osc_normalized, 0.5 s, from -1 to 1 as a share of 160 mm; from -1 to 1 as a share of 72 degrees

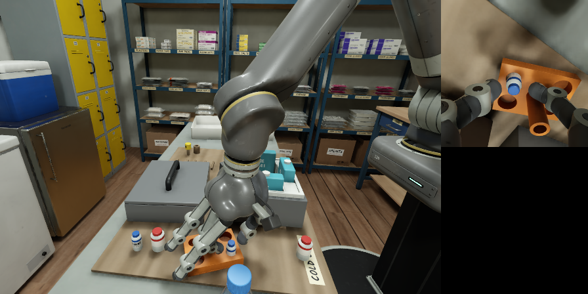R 576 154 63, 4 -9 -99, 92 40 0, 33, tips 0 -28 176, 30 117 163, 0 28 178, -30 117 164. Base. Camera 620 499 418, -4 -92 -39, -100 4 2

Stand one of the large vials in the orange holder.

[-0.383, -0.018, 0.393, 0.032, 0.010, -0.065, 0.44, 0.000, -0.036, 0.000, 0.000, 0.018, -0.008, 0.000, 0.030, -0.003, 0.000, 0.030, -0.029, 0.000, 0.000, 0.000]
